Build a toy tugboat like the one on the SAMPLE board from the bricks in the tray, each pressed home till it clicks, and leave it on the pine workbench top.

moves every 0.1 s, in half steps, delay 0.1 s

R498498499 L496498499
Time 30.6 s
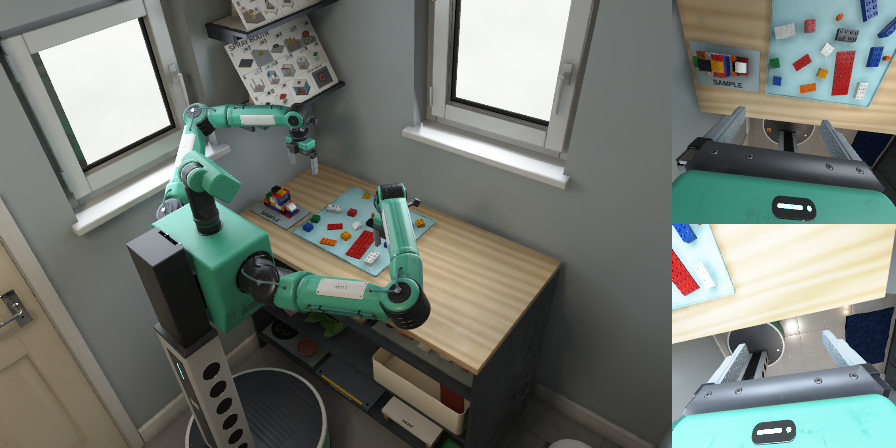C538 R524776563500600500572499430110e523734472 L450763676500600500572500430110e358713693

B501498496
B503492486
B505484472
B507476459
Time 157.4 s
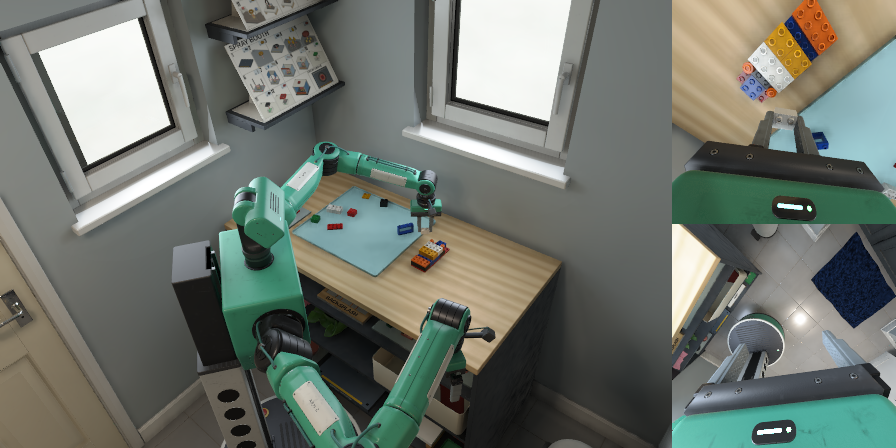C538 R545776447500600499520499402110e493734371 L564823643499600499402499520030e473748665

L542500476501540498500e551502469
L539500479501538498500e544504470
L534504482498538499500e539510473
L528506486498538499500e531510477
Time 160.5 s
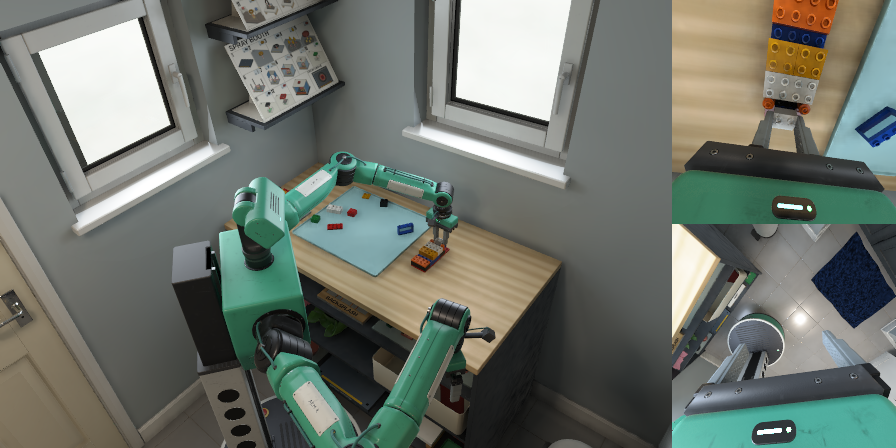C538 R545776446500600499520499402110e493734371 L574832638500600500428500569030e485754657

L498522499e506506494
hold
hold
hold
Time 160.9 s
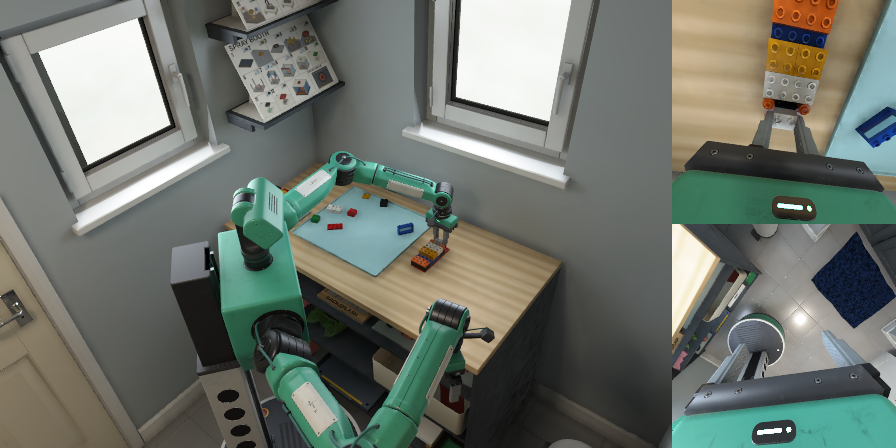C538 R545776446500600500520500402110e493734371 L574832638500600500428500569030e485753657

hold
L498510499
L498500499
L498498499
hold
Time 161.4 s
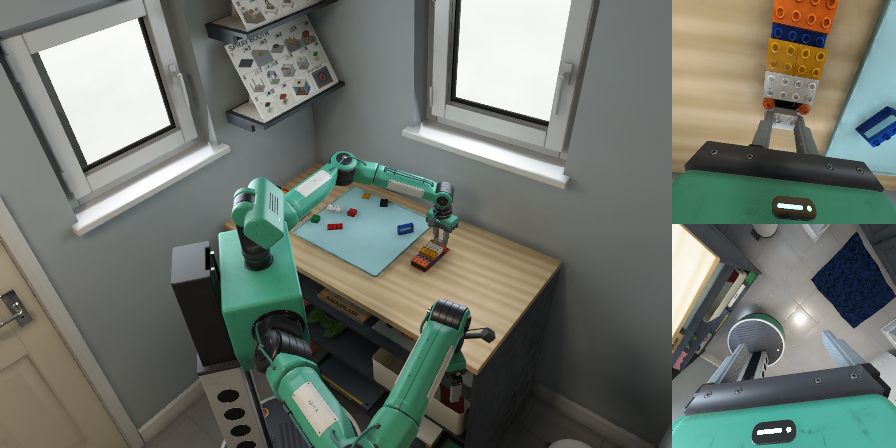C538 R545776447500600499520499402110e493734371 L574832638499600500428500569030e485753657

hold
hold
L497496501
L497494501
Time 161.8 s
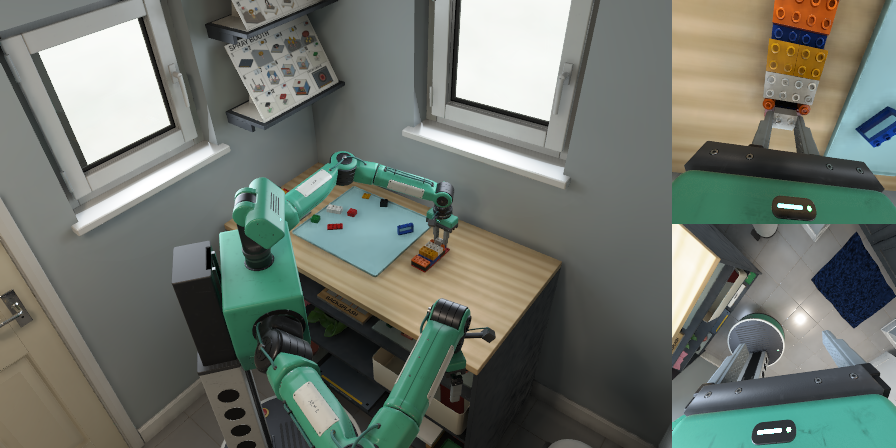C538 R545776446500600499520499402110e493734371 L574832638500600500428500569030e485753657

L498496499
L497498497501498498500
L497502497
L498504499
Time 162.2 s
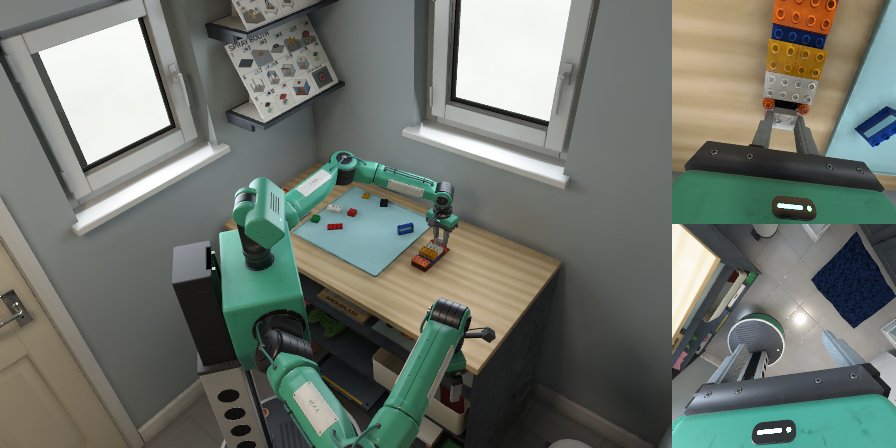C538 R545776447500600499520499402110e493734371 L574831637500600500427500569030e485753657

L497508501
L497514501
L497518501
L497524501
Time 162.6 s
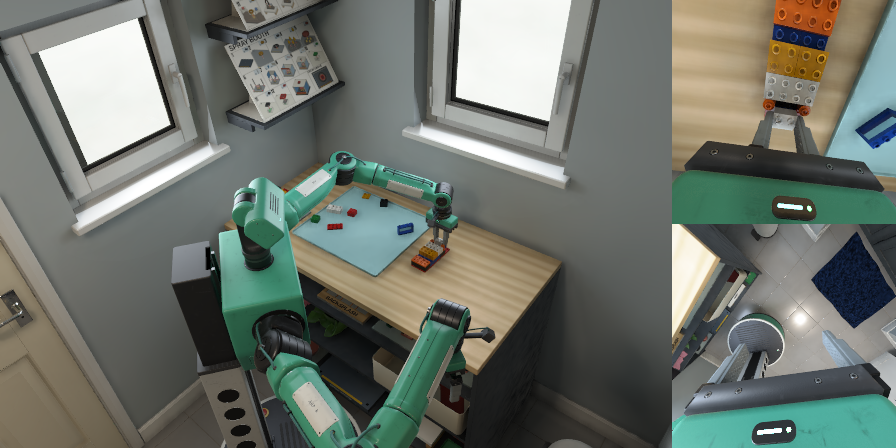C538 R545776446500600500520500402110e493734371 L574832637501600501427500569030e485753657

hold
hold
L497512501
L497500501
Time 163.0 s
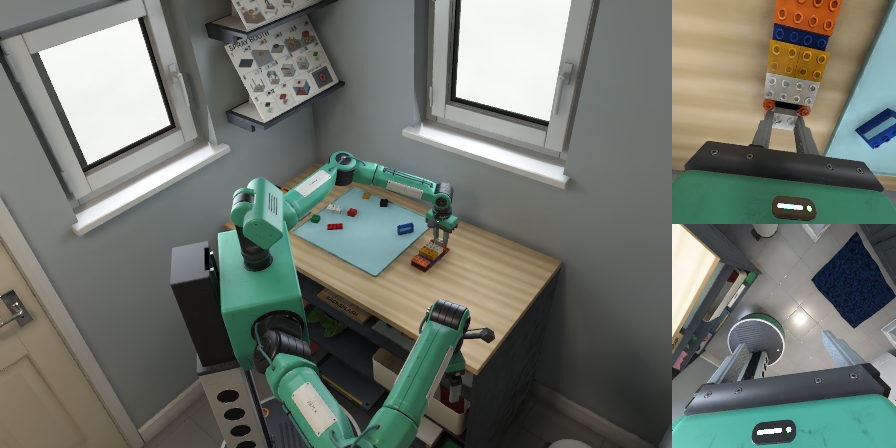C538 R545776446500600500520500402110e493734371 L574832637501600501427500568030e485753657

L497498501
hold
hold
hold
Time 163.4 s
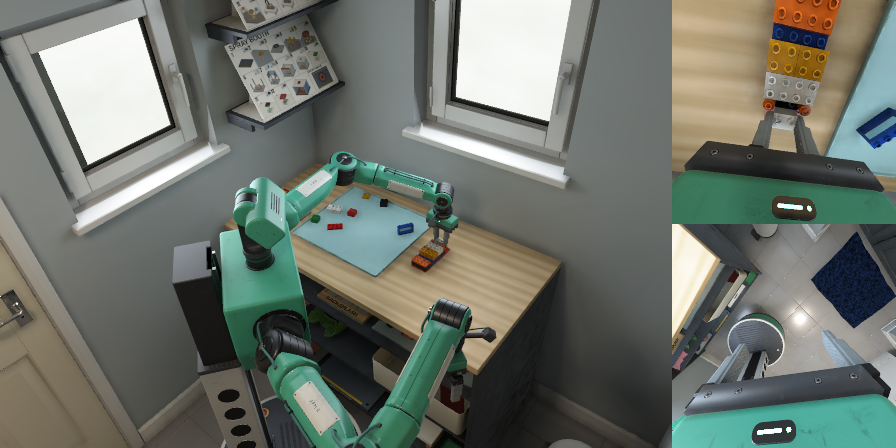C538 R545776447500600499520499402110e493734371 L574832638500600500427500569030e485753657

hold
hold
L498496499
L498494499
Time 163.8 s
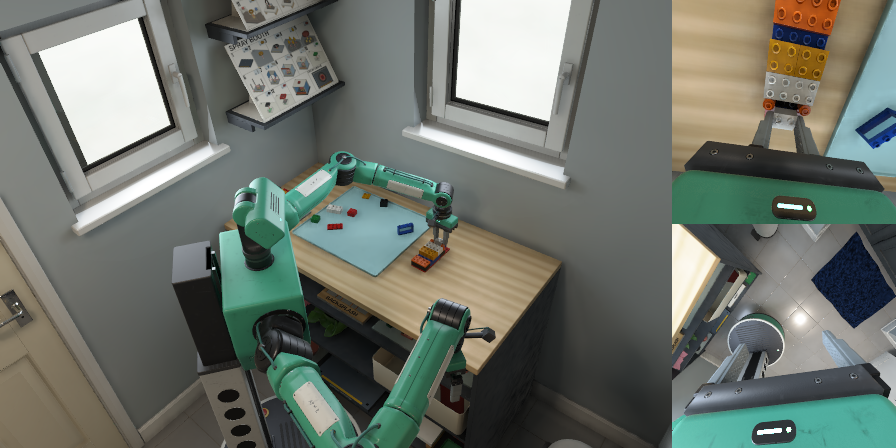C538 R545776447500600499520499402110e493734371 L574832637500600500427500569030e485753657

L496494499
L496498499497502501500
L496502499
L498504499
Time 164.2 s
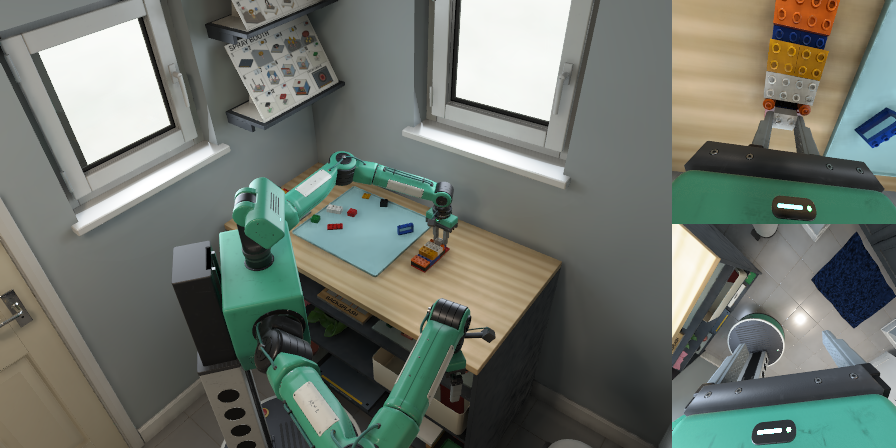C538 R545776447500600499520499402110e493734371 L573832637500600499428500569030e485754657

L498508499
L498512499e506500494
L497516501
L497520501
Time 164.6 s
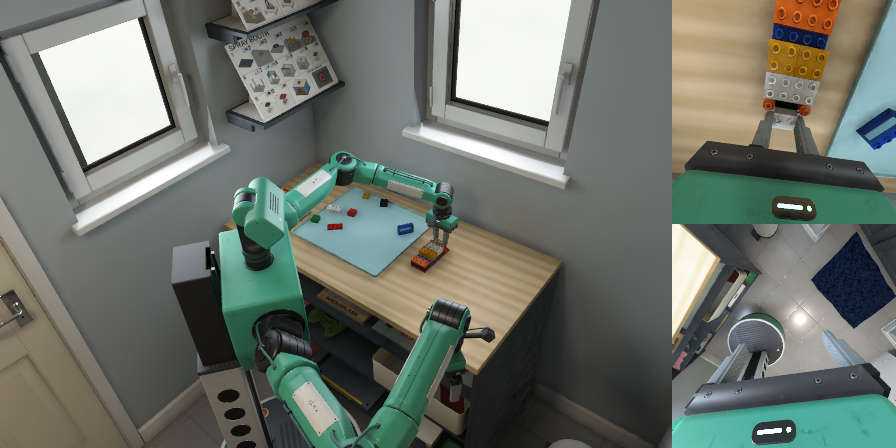C538 R545776446500600500520500402110e493734371 L574833637500600499428501569030e485753657

L497520501
hold
L497516501500500500500
hold
L497514501
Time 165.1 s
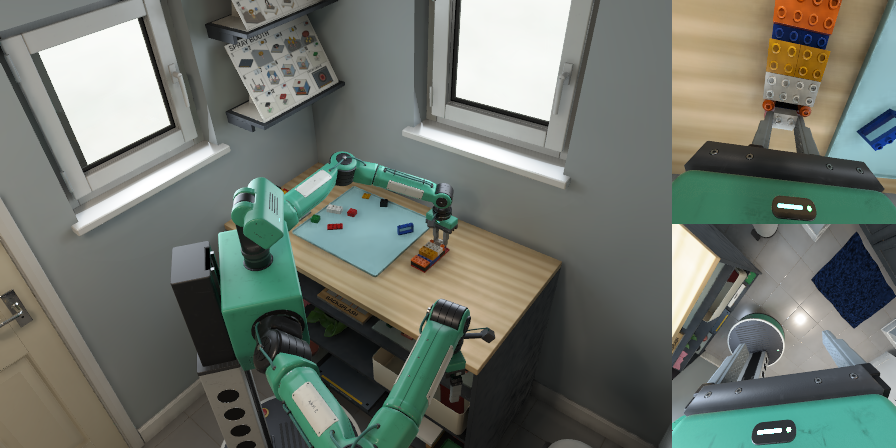C538 R545776446500600500520500402110e493734371 L574833637500600500428500569030e485753657

L497506501
L497498501499500502510
L497496501
hold
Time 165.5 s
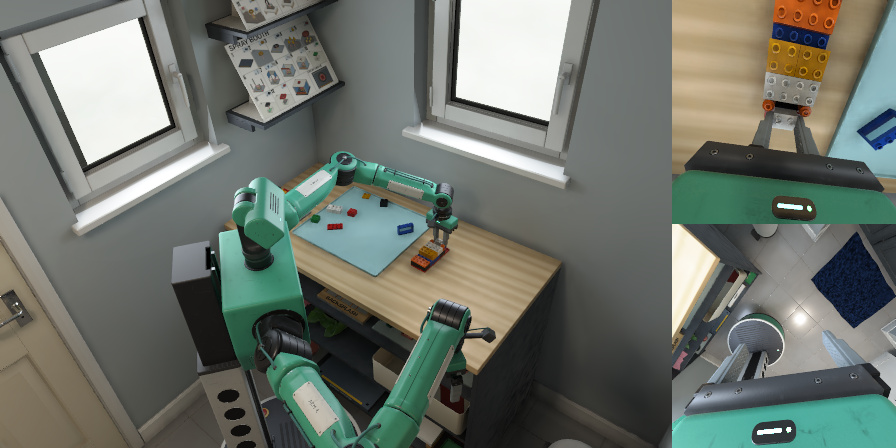C538 R545776447500600499520499402110e493734371 L574833637500600500428500569040e485753657

hold
L496492499
L496474499
L491454503500500500505
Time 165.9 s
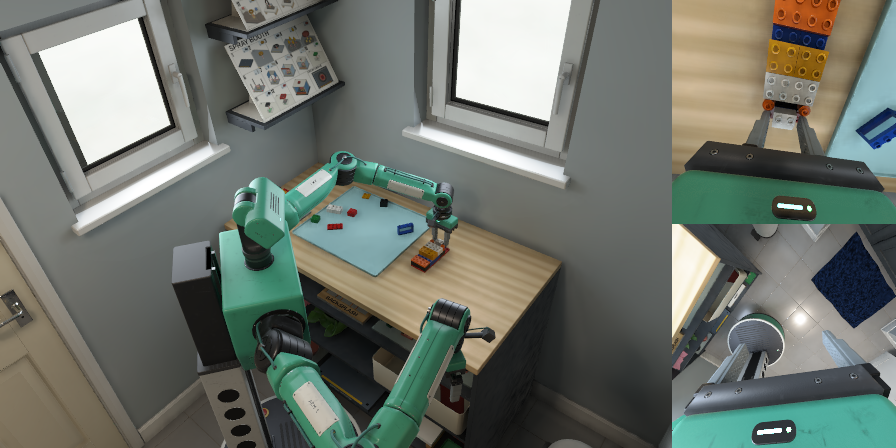C538 R545776447500600499520499402110e493734371 L573831637499600499428500569040e485752657

L460448518
L423460535500498500500e429476548
L399476548499496497500e409482558
L394490551498494499500
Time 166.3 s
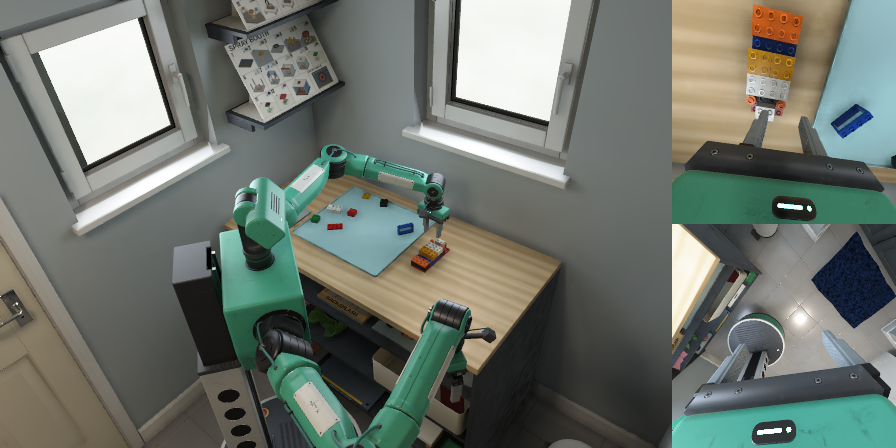C538 R545776447500600499520499402110e493734371 L558822645501600499427501568045e471748666

L395498549500494500500
L393502548501492503500
L393502548499492502500
L393502548499490502500e397510531
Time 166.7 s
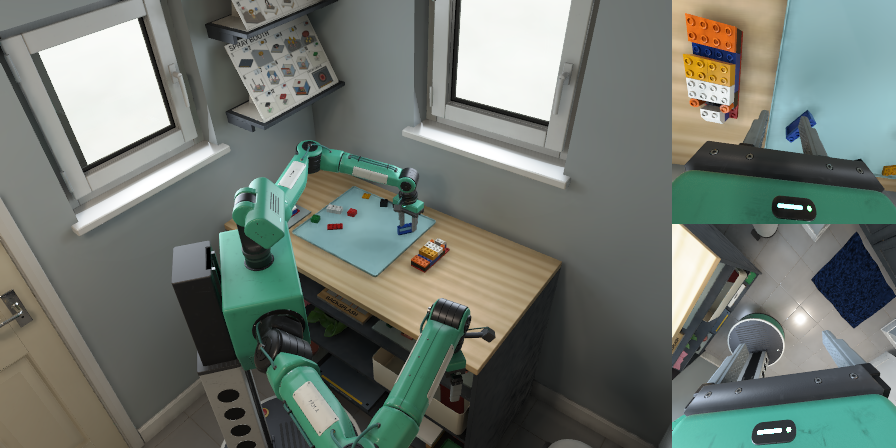C538 R545776447500600499520499402110e493734371 L539823653500600499424500564045e449750675

L392502550500490500500e392510525
L393502548500490500500
L395504549500490500500
L396502547499488502500
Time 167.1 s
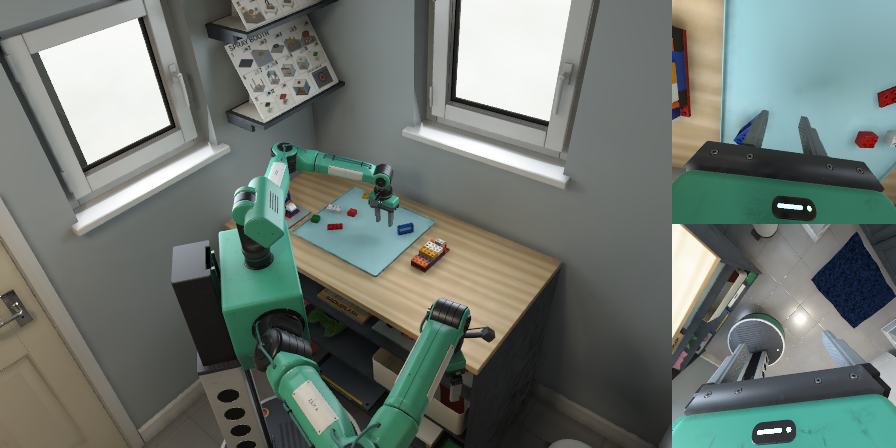C538 R545776447500600499520499402110e493734371 L517823664501600499419501559045e425753679

L396502547501488503500
L396502547502488501500
L393504548500488500500
L394504547500490500500e394532477
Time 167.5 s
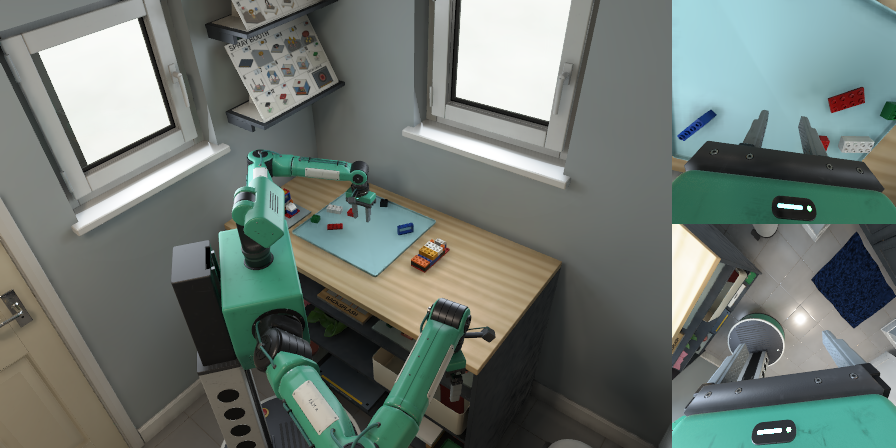C538 R545776447500600499520499402110e493734371 L493824675501600500414501550045e402759678

L394504547499490502500e400536473
L396506547499490502500
L396510547499492502500
L396512547502492501500
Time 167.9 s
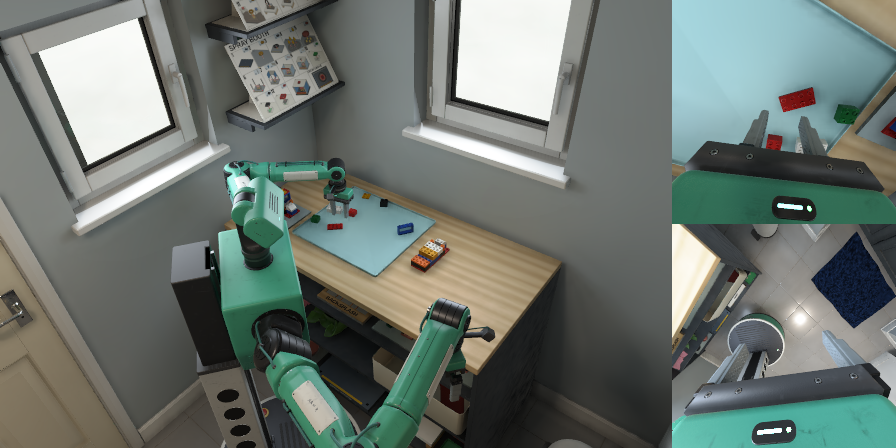C538 R545776447500600499520499402110e493734371 L474826684500600499411500545045e381765671

L398512546502494501500e421522459
L406512542500494500500e432526458
L426510532
L451506521500498500500
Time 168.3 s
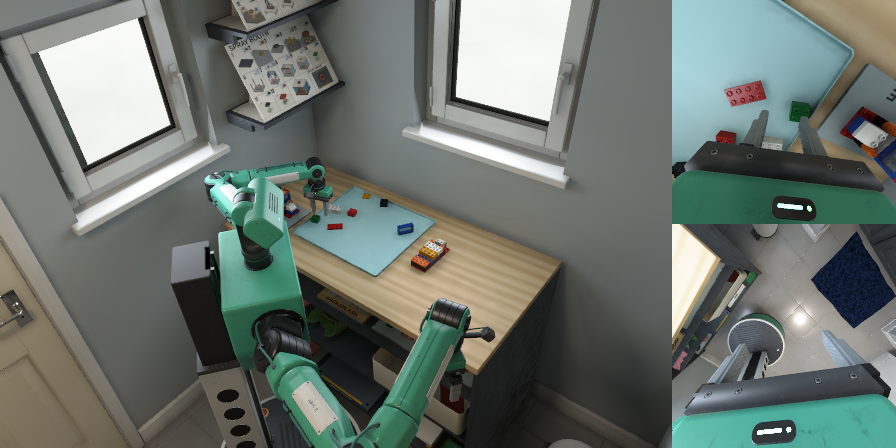C538 R545776447500600499520499402110e494734371 L454829693501600499409501542045e367770662

L475504511
hold
hold
hold
hold
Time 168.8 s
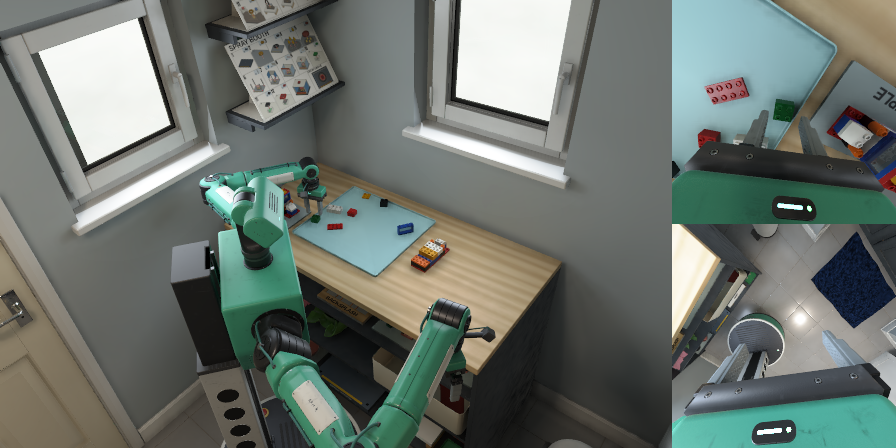C538 R545776447500600499520499402110e494734371 L452829694500600500409500541045e365770661

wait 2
L501498496
hold
L499498497
hold
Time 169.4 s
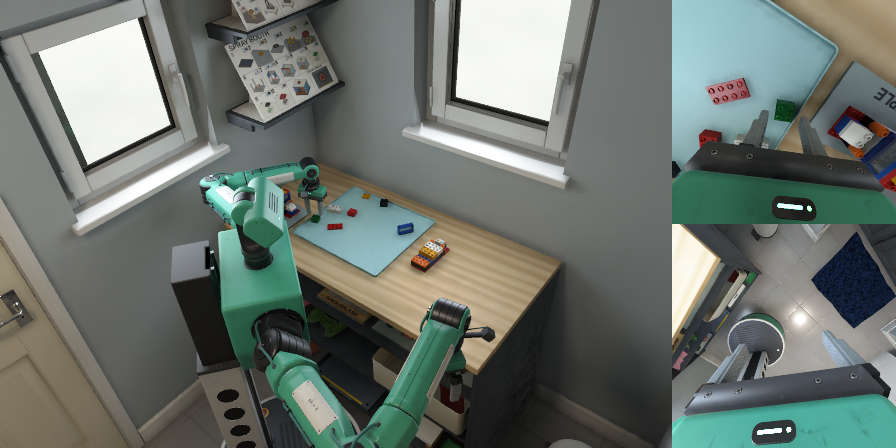C538 R545776447500600499520499402110e494734371 L452829694500600500409500542045e365770661

hold
L498518499
L498536499
L498536499
L500524500
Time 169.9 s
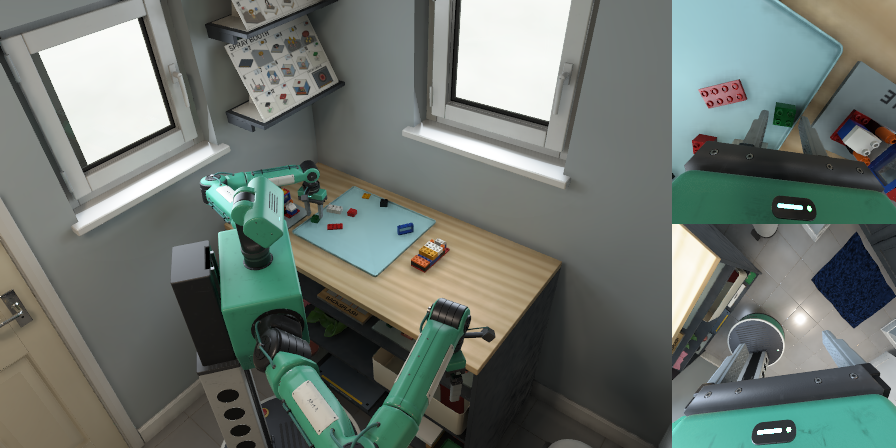C538 R545776447500600499520499402110e493734371 L452835694500600500409500542045e365769661

hold
hold
hold
L496498499502500501472
hold
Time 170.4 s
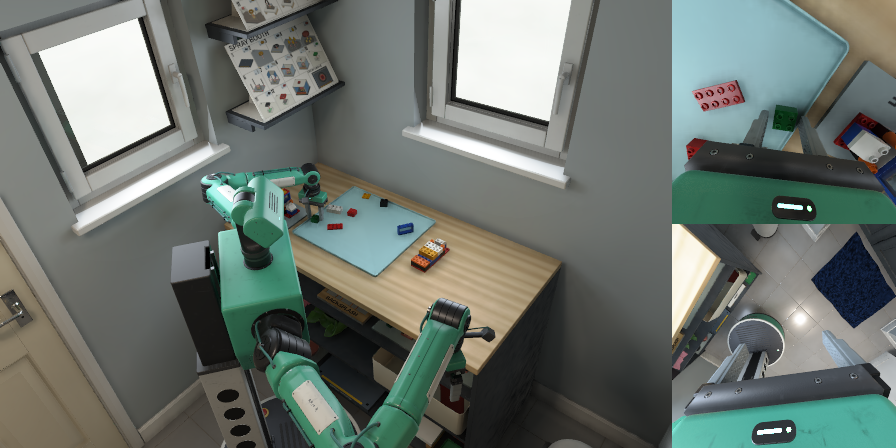C538 R545776447500600499520499402110e493734371 L452836694500600500409500542045e366769661

hold
hold
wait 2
L501474498e500508500
L504450495e502506501
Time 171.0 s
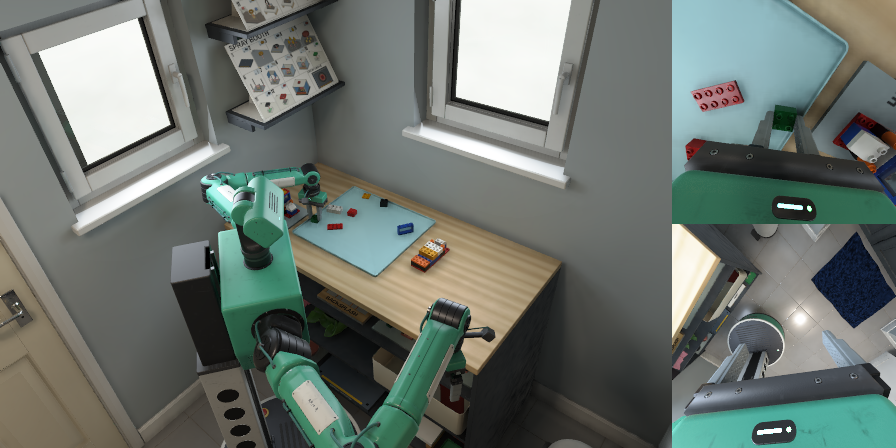C538 R545776447500600499520499402110e493734371 L452835694500600500409500542030e365769661

L522430480e512500508
L544426462e528494518
L567448445500504500500
L581474434500506500500
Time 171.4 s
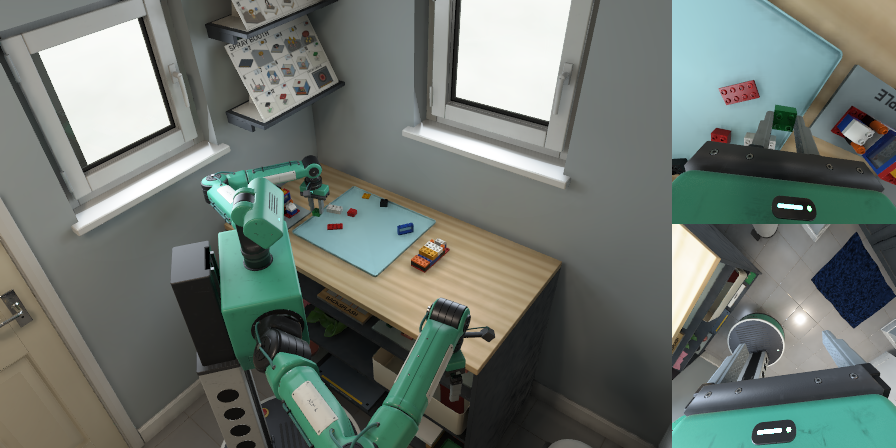C538 R545776447500600499520499402110e494733371 L461822687500600501409500542030e370769664

L587494428498508499500
L587498428498508499500e580482539
L586498427500508500500
L587496428501508498500
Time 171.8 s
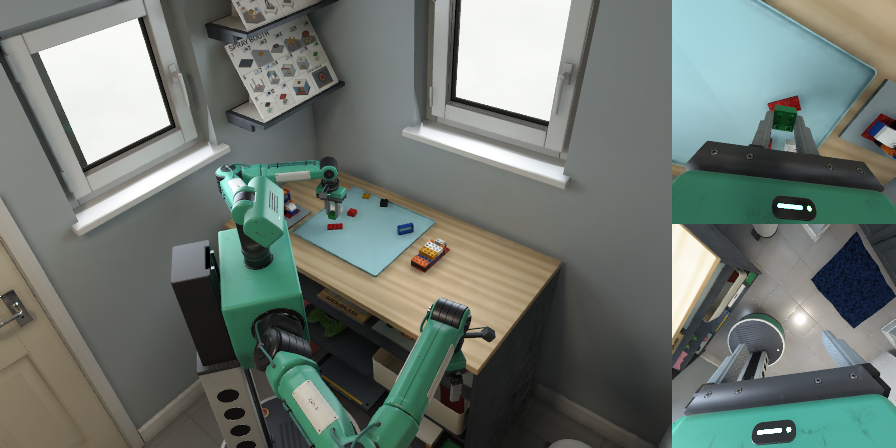C538 R545776447500600499520499402110e493734371 L477821675499600500411499547030e386764673

L587498428501510498500
L587498428500512500500
L586498427498512499500
L588498426499510497500
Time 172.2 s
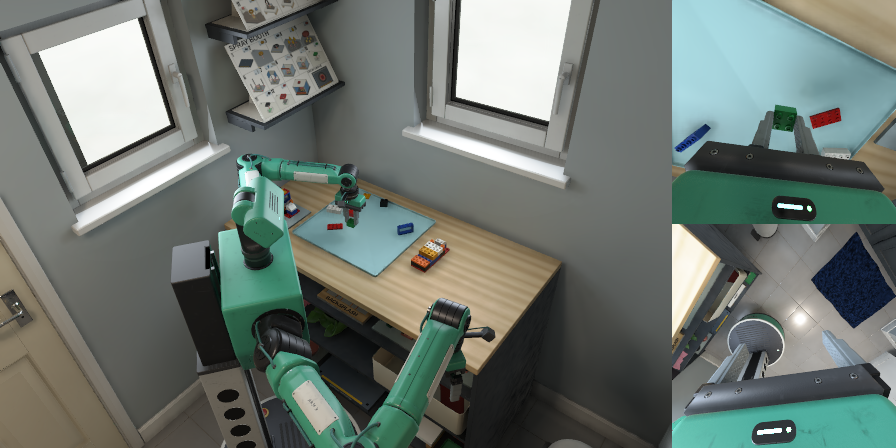C538 R545776447500600499520499402110e493734371 L495821660499600501415499553030e407757678

L587498428501510498500
L587496428500512500500
L587496428500512500500
L587498428499510497500e617474484
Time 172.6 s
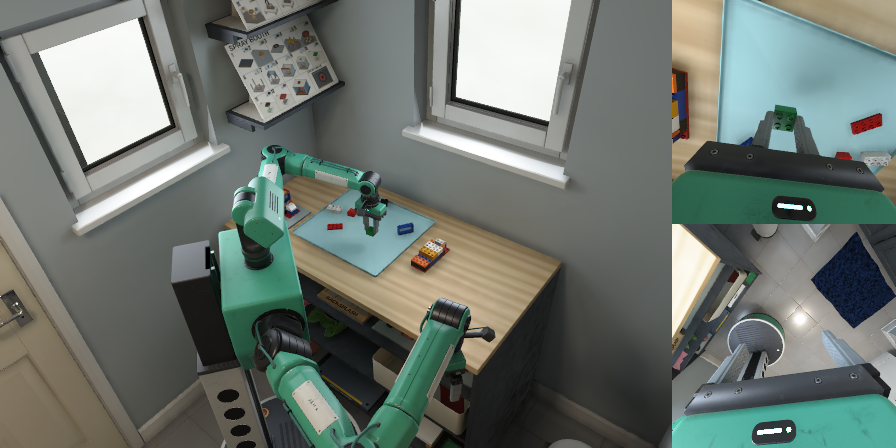C538 R545776447500600499520499402110e493734371 L516821643499600500420499560030e431752679

L586498427499510497500e615474478
L585496429501510498500e613478471
L585498429500508500500
L587498430500508500500
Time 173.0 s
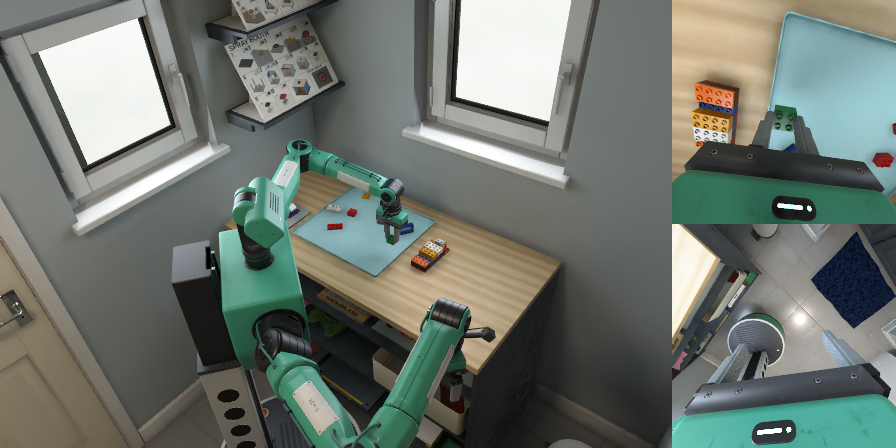C538 R545776447500600499520499402110e493734371 L532821630500600500424499565030e455748673

L584500431501506498500
L576504437501504498500
L553512455499504497500e568498462
L532514473e542500474
